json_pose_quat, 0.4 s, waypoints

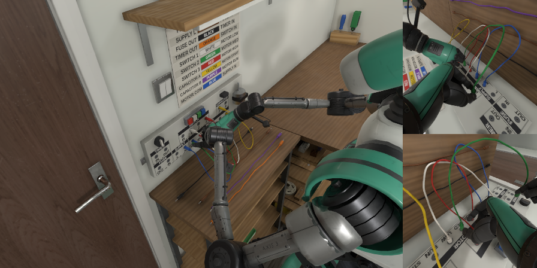R 611 -69 134, 83 -18 -53, -6 91 -40, 8, tips 15 30 124, 16 63 125, 6 43 73, -10 41 64, -22 40 58. L 565 94 193, 82 21 -53, -2 94 33, 1, tips 12 -33 126, 16 -54 126, 7 -44 65, -10 -42 58, -21 -41 53. Base. Camera 26 596 831, 56 -54 -63, -74 -66 -9
{"right": {"position": [0.611, -0.069, 0.134], "rotation": [0.457, -0.123, 0.865, -0.169], "gripper": 0.008, "thumb": [0.015, 0.030, 0.124], "index": [0.016, 0.063, 0.125], "middle": [0.006, 0.043, 0.073], "ring": [-0.010, 0.041, 0.064], "little": [-0.022, 0.040, 0.058]}, "left": {"position": [0.565, 0.094, 0.193], "rotation": [0.458, 0.067, 0.873, 0.153], "gripper": 0.001, "thumb": [0.012, -0.033, 0.126], "index": [0.016, -0.054, 0.126], "middle": [0.007, -0.044, 0.065], "ring": [-0.010, -0.042, 0.058], "little": [-0.021, -0.041, 0.053]}, "base": [0.000, 0.000, 0.000]}

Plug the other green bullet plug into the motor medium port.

{"right": {"position": [0.571, -0.126, 0.177], "rotation": [0.452, -0.034, 0.871, -0.191], "thumb": [0.015, 0.031, 0.124], "index": [0.015, 0.063, 0.125], "middle": [0.006, 0.043, 0.074], "ring": [-0.010, 0.040, 0.066], "little": [-0.021, 0.039, 0.060]}, "left": {"position": [0.563, 0.034, 0.196], "gripper": 0.000, "thumb": [0.015, -0.046, 0.122], "index": [0.017, -0.048, 0.124], "middle": [0.007, -0.045, 0.065]}}
